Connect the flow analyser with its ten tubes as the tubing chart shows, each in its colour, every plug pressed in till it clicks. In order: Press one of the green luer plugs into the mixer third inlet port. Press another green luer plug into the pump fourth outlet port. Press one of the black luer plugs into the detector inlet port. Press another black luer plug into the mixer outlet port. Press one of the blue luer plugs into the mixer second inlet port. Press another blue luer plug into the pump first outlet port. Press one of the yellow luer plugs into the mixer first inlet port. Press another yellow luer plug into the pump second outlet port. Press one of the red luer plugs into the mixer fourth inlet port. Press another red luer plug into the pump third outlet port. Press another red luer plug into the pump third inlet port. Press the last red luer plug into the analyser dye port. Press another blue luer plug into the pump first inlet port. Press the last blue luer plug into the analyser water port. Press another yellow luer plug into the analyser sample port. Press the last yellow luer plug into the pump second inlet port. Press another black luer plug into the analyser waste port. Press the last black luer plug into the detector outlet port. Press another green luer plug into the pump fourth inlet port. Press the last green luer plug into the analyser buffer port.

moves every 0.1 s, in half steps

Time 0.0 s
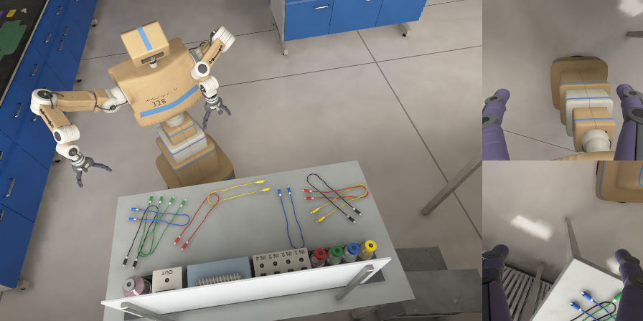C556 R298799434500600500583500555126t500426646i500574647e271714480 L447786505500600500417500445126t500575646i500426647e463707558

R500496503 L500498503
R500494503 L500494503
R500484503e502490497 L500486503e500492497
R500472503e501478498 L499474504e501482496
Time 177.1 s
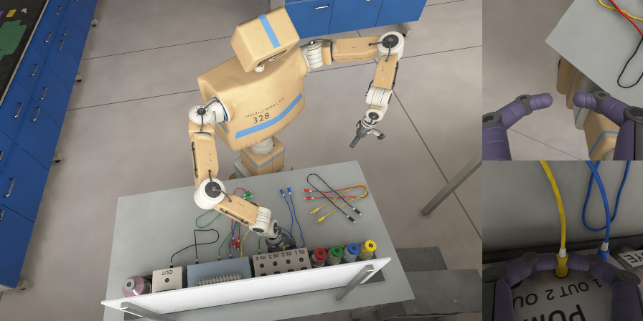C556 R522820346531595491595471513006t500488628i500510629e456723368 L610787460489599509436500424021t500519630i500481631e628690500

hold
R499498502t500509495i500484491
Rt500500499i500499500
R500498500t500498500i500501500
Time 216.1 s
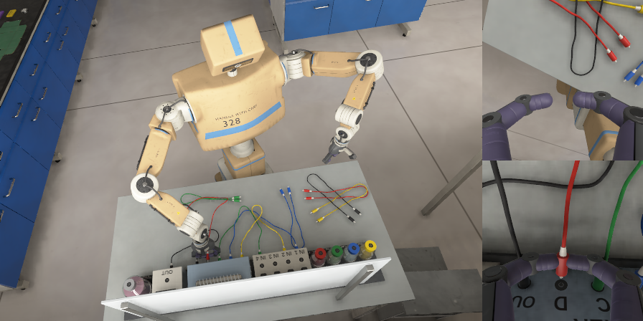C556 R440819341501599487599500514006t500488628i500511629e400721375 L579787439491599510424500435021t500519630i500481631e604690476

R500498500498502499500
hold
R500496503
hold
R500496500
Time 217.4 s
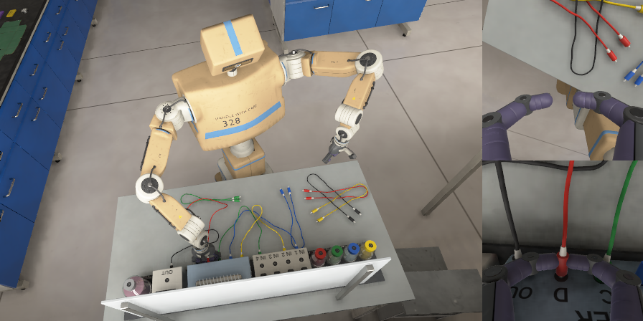C556 R441820337502599489599500516006t500488628i500511629e404722374 L579787439491599510424500435021t500519630i500481631e604690476

R502496481
R503496480
R502494481
hold
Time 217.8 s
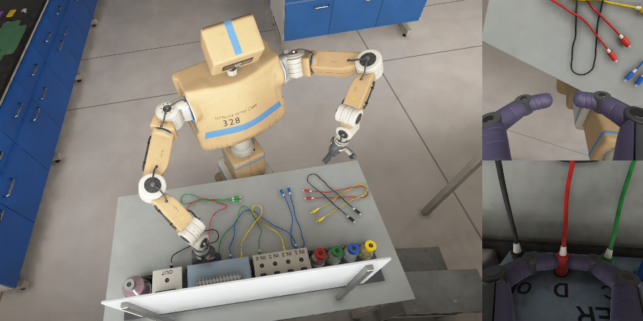C556 R441820335501599489599500516006t500488628i500511629e406722374 L579787439491599510424500435021t500519630i500481631e604690475

R501496493
R501496496t500517490
hold
hold
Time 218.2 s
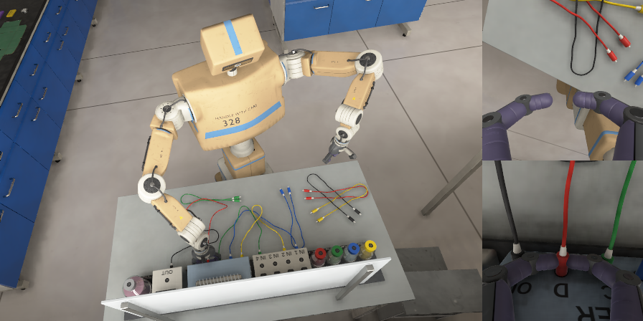C556 R441820335501599489599500516006t500488628i500511629e406722374 L579787439491599510424500435021t500519630i500481631e604690475

R501496496
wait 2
R500496503
R499496507
R499496507
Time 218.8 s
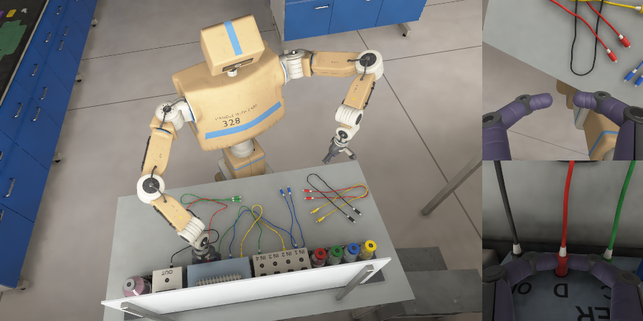C556 R441820335502599488599500515006t500488629i500511629e405722374 L579787439491599510424500435021t500519630i500481631e604690476

hold
R499496507
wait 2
R499496504t500513492i500477482
R499496502t500505498i500491495
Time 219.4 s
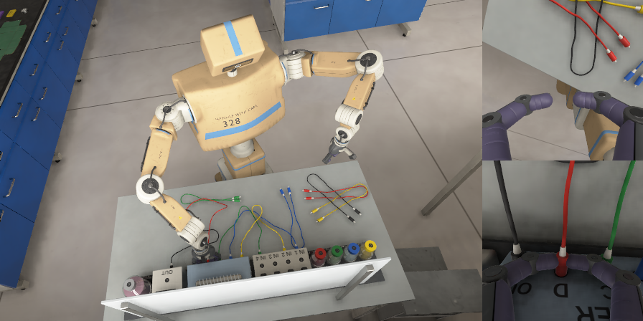C556 R441820335502599488599500515006t500488629i500511630e405722374 L579787439491599510424500435021t500519630i500481631e604690476

Rt500499500i500501500
R499498502500500500500t500497500i500503500
Rt500496500i500503500
hold
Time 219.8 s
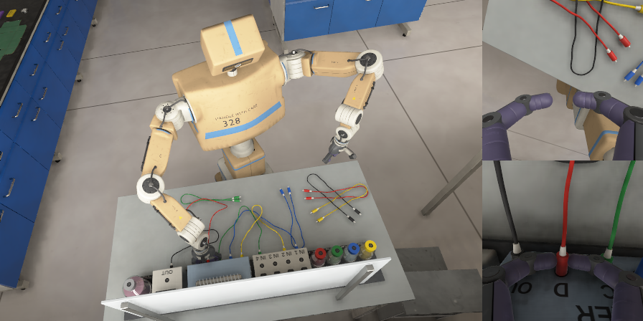C556 R441820335502599489599500515011t500486629i500513630e405722374 L579787439491599510424500435021t500519630i500481631e604690476

Rt500497500i500502500
Rt500497500i500503500
R499498502
Rt500497501
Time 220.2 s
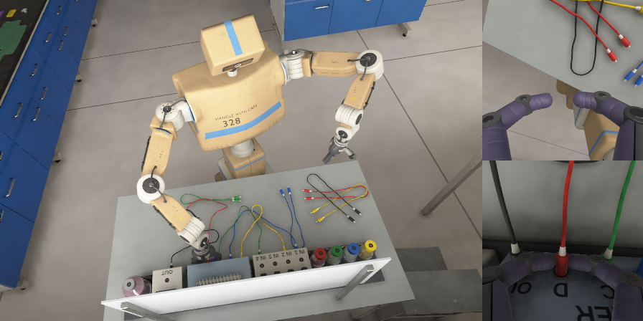C556 R441820335502599489599500515012t500484628i500513629e405722374 L579787439491599510424500435021t500519630i500481631e604690476

Rt500497501i500504501
R499494504t500494502i500507502
R497482513t500493502i500509502e497486498
R497468523t500493502i500509502
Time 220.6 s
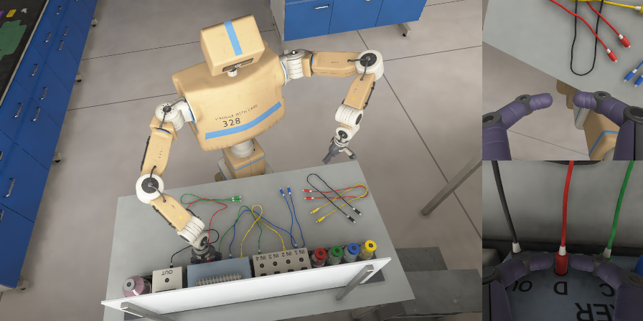C556 R441818336502599489599500515021t500480630i500518630e404720374 L579787439491599510424500435021t500519630i500481631e604690476

R495462529t500499501i500504501
R495458535t500502500i500499500
R494448546500506500500t500503500
R489440558500514500500
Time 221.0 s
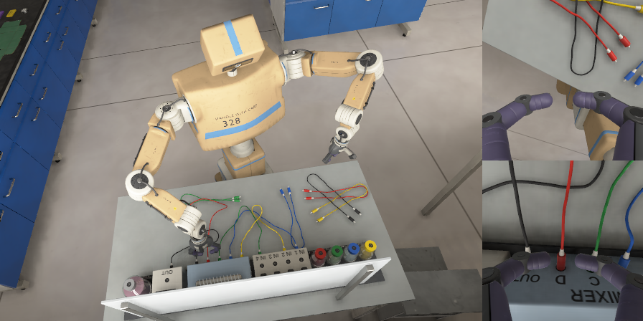C556 R440809343502599488599500514025t500479630i500521631e397715375 L579787439491599510424500435021t500519630i500481631e604690476

R474444574500526500500t500501500
R454460583500536500500i500499500e451474517
R435492581500542500500e450482521
R426516574500544500500
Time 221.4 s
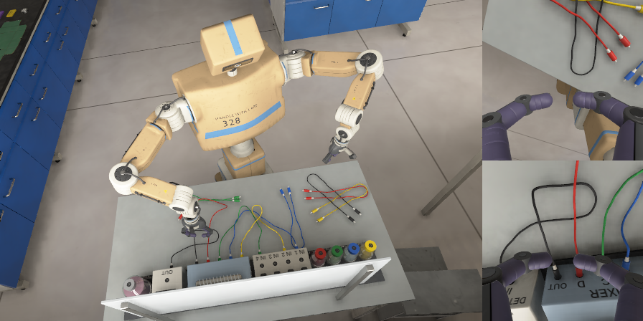C556 R431802359499599486599500490023t500480630i500519630e385710379 L579787439491599510424500435021t500519630i500481631e604690476

R433524559502532501500
R449518541502520501500
R473510524
hold
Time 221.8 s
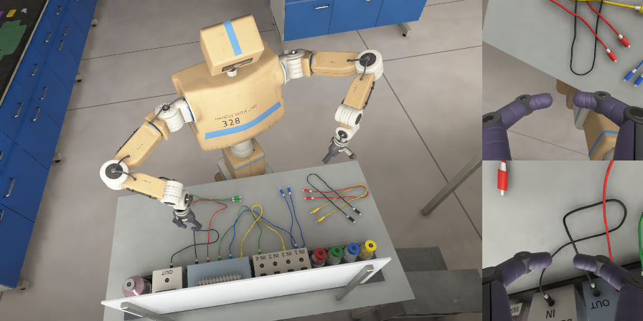C556 R420806368496599486596500473022t500480630i500519630e376713384 L579787439491599510424500435021t500519630i500481631e604690476

hold
R502496501500500500500
hold
hold
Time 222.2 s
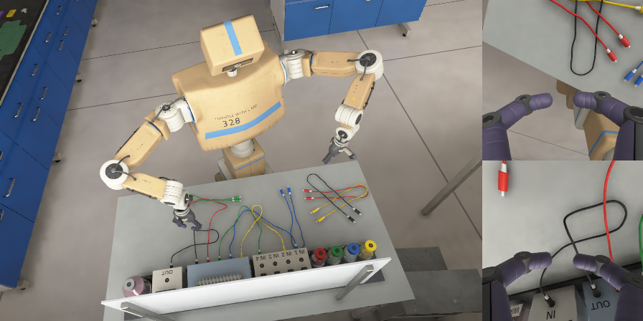C556 R420806368496599487596500472022t500480630i500519630e376713384 L579787439491599510424500435021t500519630i500481631e604690476

B498501495
B491503481
B483506464
R497496508 B479509454
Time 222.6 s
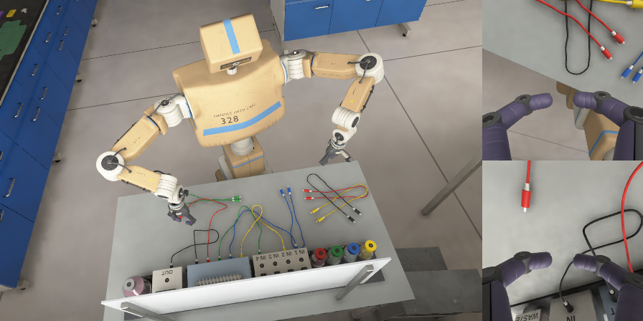C556 R411806378495599487594500465022t500480630i500519630e370712394 L575787436492599511419500441021t500519630i500481631e603690473

B479509453
B483507462
B491503480
hold
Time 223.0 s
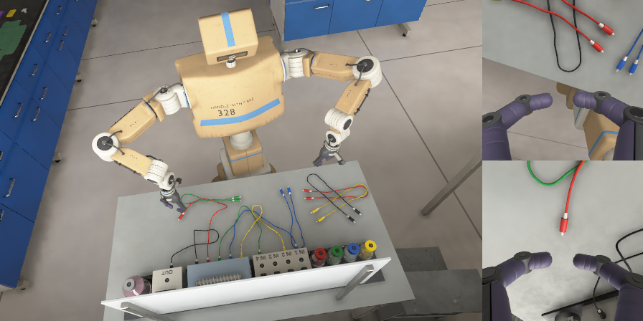C556 R401806391494599487590500457022t500480630i500519630e361713413 L570787434493599511414500449021t500519630i500481631e600690466

hold
hold
hold
hold
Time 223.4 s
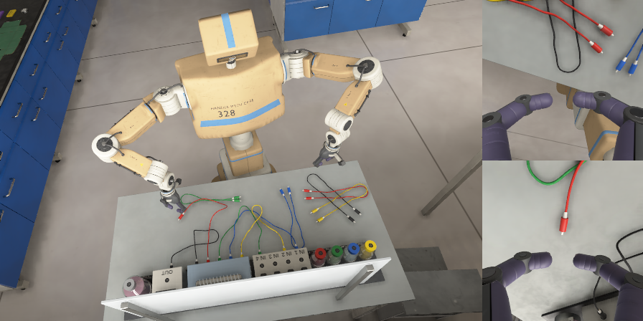C556 R401806391494599487590500457022t500480630i500519630e360713413 L570787434493599511414500449021t500519630i500481631e601690466

hold
hold
hold
hold
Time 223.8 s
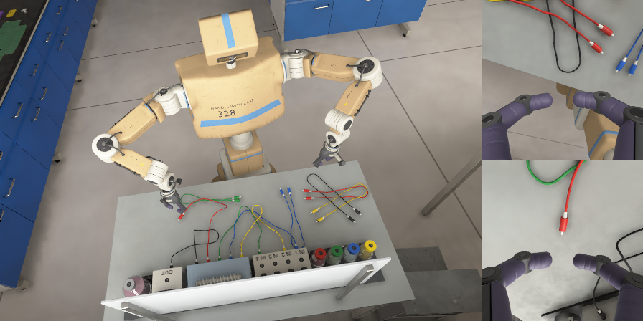C556 R401806391494599488590500457022t500480630i500519630e361713413 L570787434493599512414500449021t500519630i500481631e601690466

R502518504500504500500
R504542508500508500500
R505560509500512500500
R507566508498514499500
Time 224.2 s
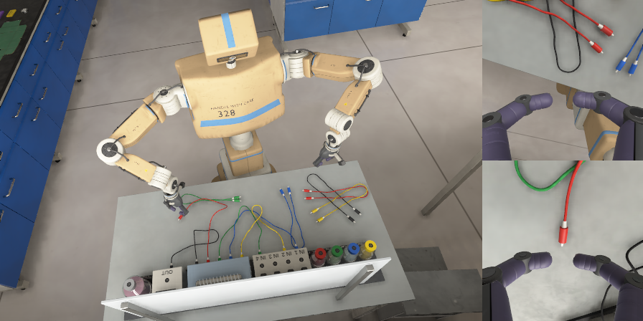C556 R402817392493599489587500451022t500480630i500519630e363717412 L570787434493599511414500449021t500519630i500481631e601690466

R505556507498510499500
R502538507
R502530507
R502526504
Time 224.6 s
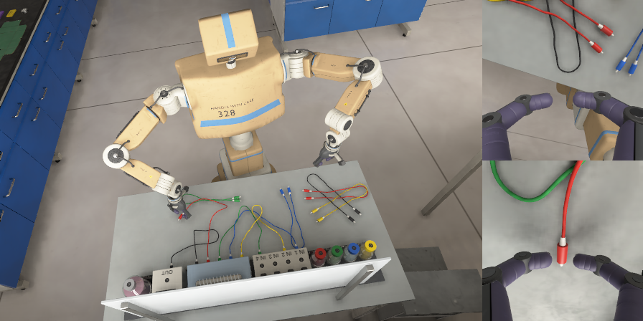C556 R403826393493599488586500448022t500480630i500519630e366723411 L570787434493599511414500449021t500519630i500481631e601690466

R500522503
R500520503
R500512503499502502500
hold
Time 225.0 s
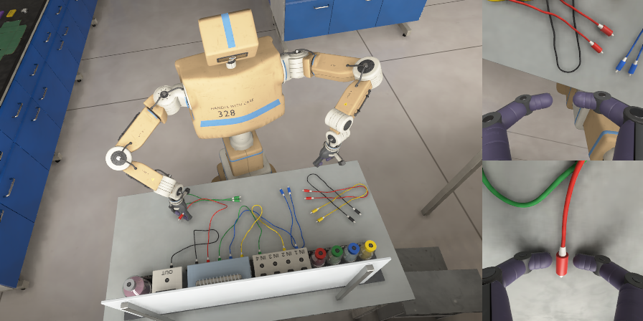C556 R403830393492599488585500448022t500480630i500519630e367725410 L570787434493599511414500449021t500519630i500481631e601690466

hold
Rt500504500i500495500
hold
Rt500504500i500495500
Rt500503500i500495500
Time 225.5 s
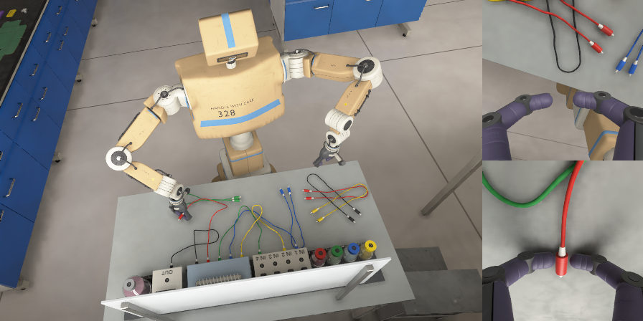C556 R403830393492599488585500448014t500484630i500515630e367725410 L570787434493599512414500449021t500519630i500481631e601690466

Rt500503500i500495500
Rt500503500i500495500
Rt500502498i500494497
Rt500510493i500483489
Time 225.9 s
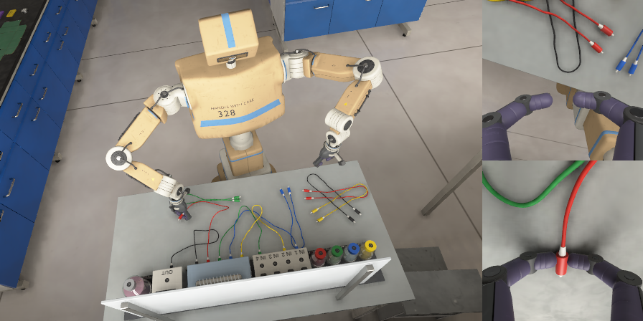C556 R403830393492599488585500448010t500486630i500512631e367725410 L570787434493599511414500449021t500519630i500481631e601690466

Rt500517487i500474478
Rt500518486i500473477
Rt500519487i500472478
Ri500472479
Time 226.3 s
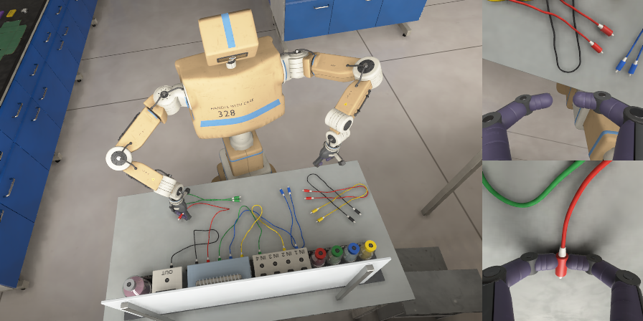C556 R403830393492599488585500448006t500488628i500510629e367725410 L570787434493599512414500449021t500519630i500481631e601690466

Rt500518489
hold
hold
R499472502
R499444502e487468500
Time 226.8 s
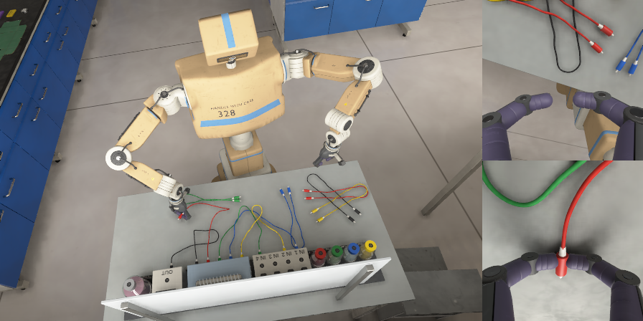C556 R403828393492599488585500448006t500488629i500510629e366724410 L570787434493599512414500449021t500519630i500481631e601690466

R499418502501496496500e479450507
R499404502502492494500e469448516
R496408502502492494500
R489426501502494497500
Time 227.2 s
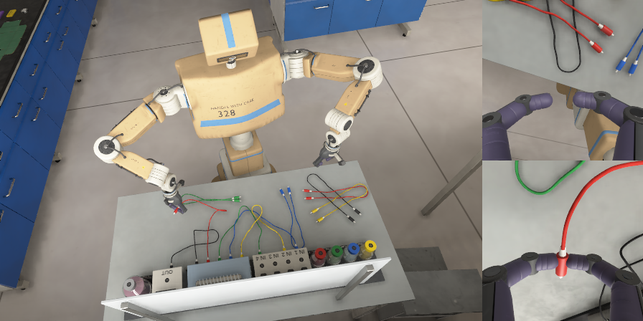C556 R403810393497599488587497451006t500488629i500510629e360714414 L570787434493599512414500449021t500519630i500481631e601690466

R473456499503494500500
R457484496502496501500
R448494494499496504500
R447494496498496506500
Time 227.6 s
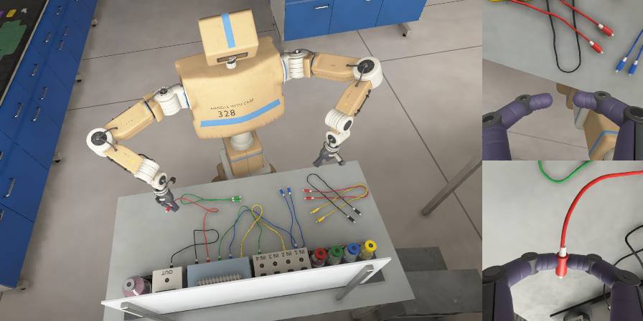C556 R394804392497599489589498455006t500488629i500510629e354712421 L570787434493599512414500449021t500519630i500481631e601690466

R446490498498498506500
R453490498499498504500
R470492499
hold
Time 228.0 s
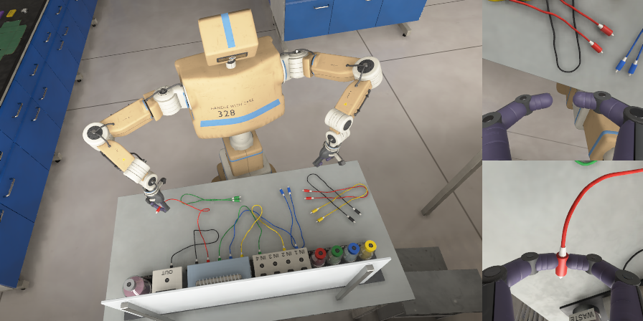C556 R385803391494599488590500456006t500488629i500510629e349711427 L570787434493599511414500449021t500519630i500481631e601690466

R500496503499500502500
hold
hold
hold
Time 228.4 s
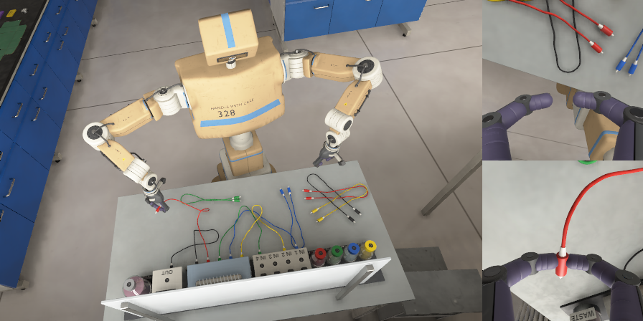C556 R384803391494599487590500456006t500488629i500510629e349711427 L570787434493599512414500449021t500519630i500481631e601690466

B501504507
B502512520
B503520533
B505528545
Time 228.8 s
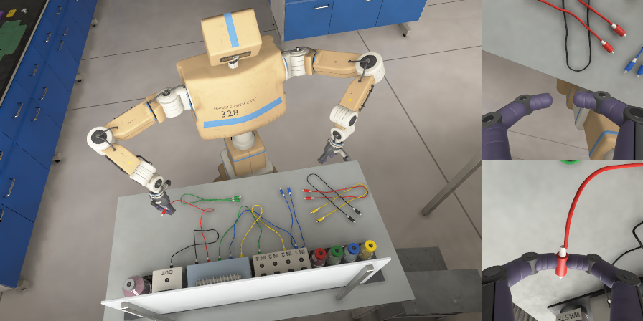C556 R395803386495599487592500461006t500488629i500510629e358711420 L578787440492599511417500444021t500519630i500481631e607690474

B506534555
B506540565
Ri500471477 B506544570
B507547575
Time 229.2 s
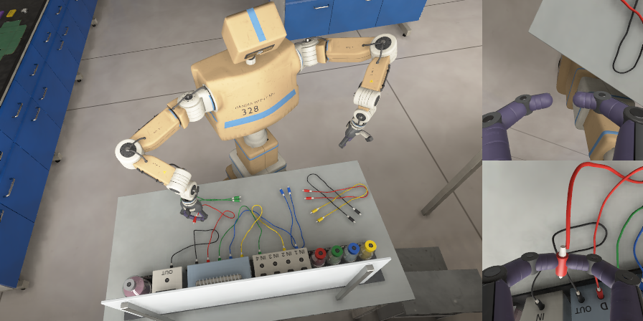C556 R433803376497599486598500479006t500488629i500510629e390711403 L603787463490599510429500429021t500519630i500481631e625690502

R502496504 B507546575
B507546574
B506542568
B505537559
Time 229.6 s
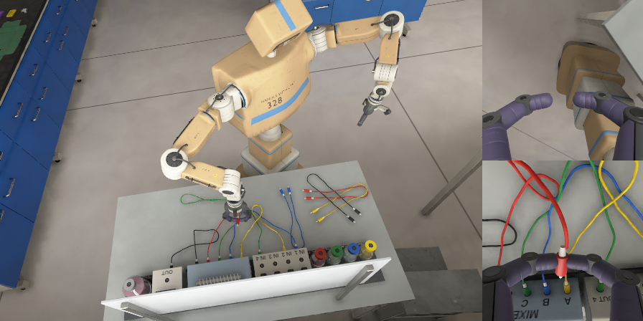C556 R479803374500599486600501501006t500488629i500510629e430711390 L626787495488599507446499416021t500519630i500481631e638690538

B505532551
B504523537
B503515526
B501506511
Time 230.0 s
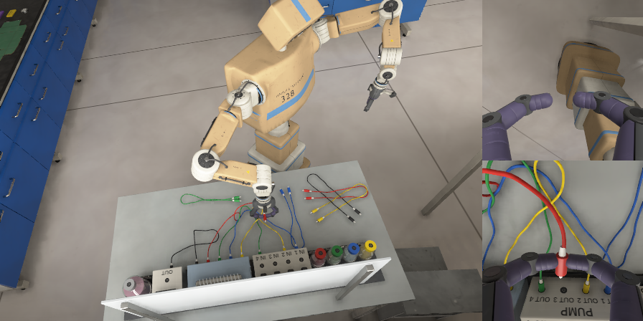C556 R504802377501599486599501513006t500488629i500510629e454711387 L635787516487599505457499410021t500519630i500481631e642690559

hold
hold
hold
hold
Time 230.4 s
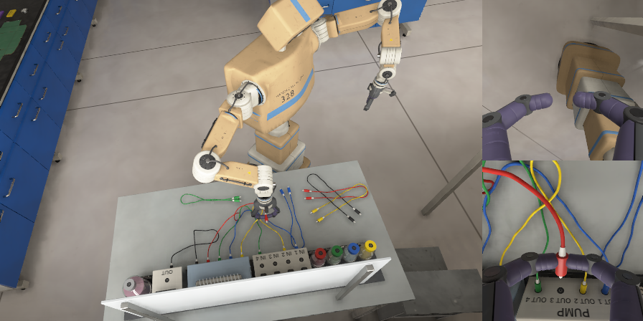C556 R504803377502599486599500513006t500488629i500510629e455711387 L635787516488599506457500410021t500519630i500481631e642690559

R504508485
R506520464
R505534443
R509542428
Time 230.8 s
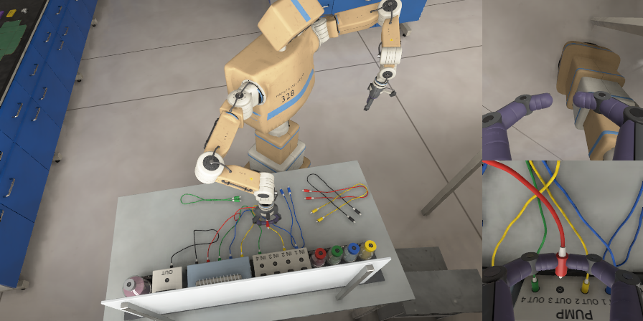C556 R505808369501599487599500513006t500488629i500510629e458713386 L635787516488599506457500410021t500519630i500481631e642690559

R510544423
R510542426
R507534439
R505522458
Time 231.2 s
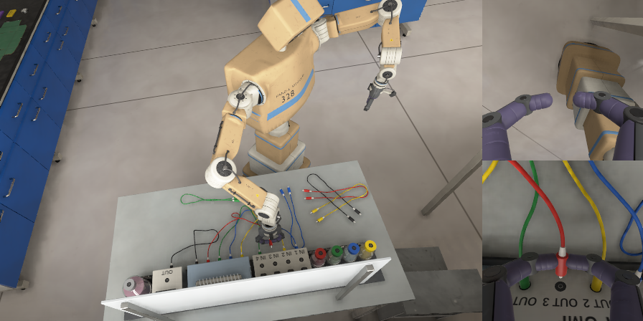C556 R507818353501599487599500513006t500488629i500510629e467717384 L635787515488599506457500410021t500519630i500481631e642690559

R502510481
R500500497
hold
hold
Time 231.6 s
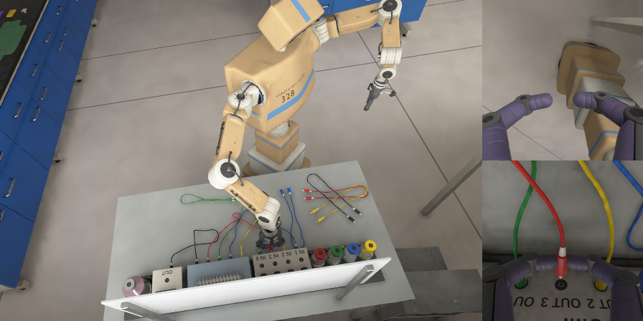C556 R508819350502599486599500513006t500488629i500510629e469718383 L635787516488599506457500410021t500519630i500481631e642690559

hold
hold
R502496501
R503496502
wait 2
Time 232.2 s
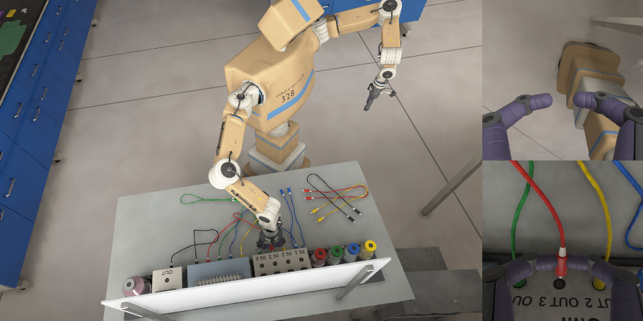C556 R508819350502599486599500513006t500488629i500510629e469718383 L635787516488599506457500410021t500519630i500481631e642690559

hold
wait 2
R499500492502498501500
R499500482503496500500
R500498484
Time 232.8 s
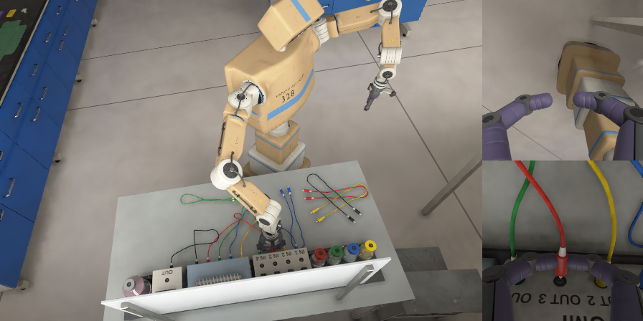C556 R508820348502599488599500515006t500488629i500510629e471718383 L635787516488599506457500410021t500519630i500481631e642690559

R500498490
R501496493
R501496493
R502496488
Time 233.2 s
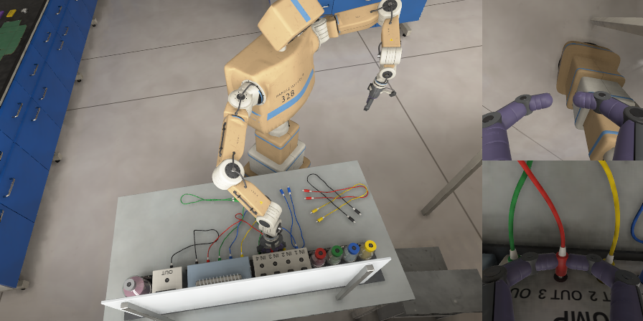C556 R509820346502599488599500515006t500488629i500510629e472719383 L635787516488599506457500410021t500519630i500481631e642690559

R501496486
R502496481
R502496478
hold
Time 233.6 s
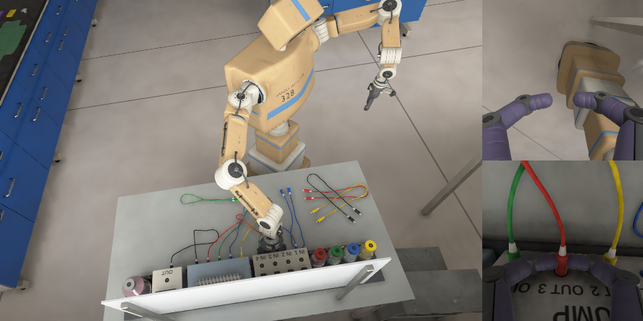C556 R509820344502599488599500515006t500488628i500510629e475719383 L635787516488599506457500410021t500519630i500481631e642690559

hold
R501496493
R501496496
R500496497
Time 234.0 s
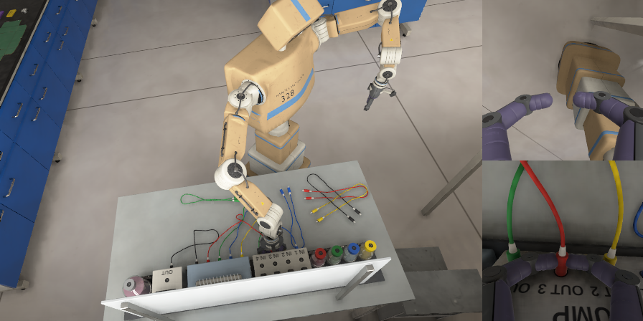C556 R509820344502599488599500515006t500488628i500510629e474719383 L635787516488599506457500410021t500519630i500481631e642690559

hold
hold
R499496502
R499496507
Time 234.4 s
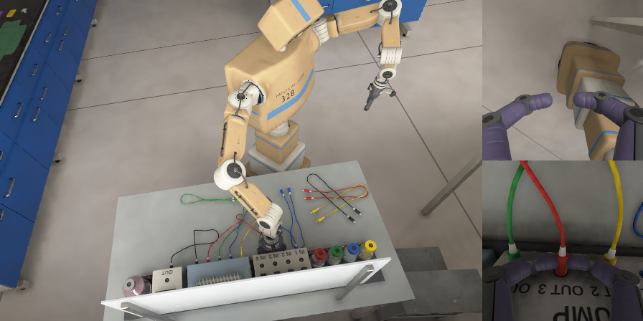C556 R509820344502599487599500515006t500488629i500510629e474719383 L635787516488599506457500410021t500519630i500481631e642690559

R498496509
hold
hold
R499496504t500514491i500477484
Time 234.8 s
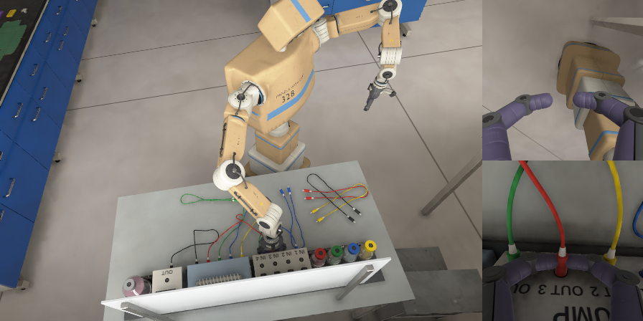C556 R509820344502599487599500515006t500488629i500510630e473719383 L635787515488599506457500410021t500519630i500481631e642690559

R499496502t500505497i500491496
Rt500499500i500500501
Rt500497500i500502500
R499498502t500496499i500504499
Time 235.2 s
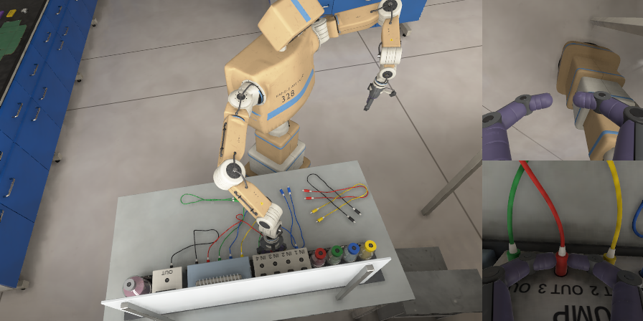C556 R509820344502599488599500515011t500485629i500512631e473719383 L635787516488599506457500410021t500519630i500481631e642690559

hold
Rt500498500
Rt500500501i500502500
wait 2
R499480514t500498500i500503500
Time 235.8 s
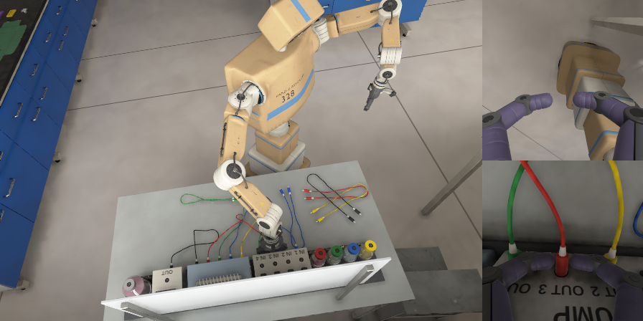C556 R509820344502599488599500515016t500483629i500516630e473719383 L635787516488599506457500410021t500519630i500481631e642690559

R497464526i500503501
R495458532t500498501
R494456536502498501500
R496448543500484503500
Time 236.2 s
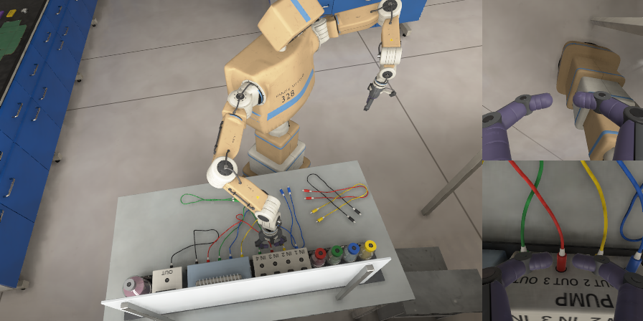C556 R508812350502599487599500515021t500481630i500518631e467715384 L635787516488599506457500410021t500519630i500481631e642690559

R496442553502466504500e469470506
R499446556502448507500
R506456556503434510500
R515468555503426510500
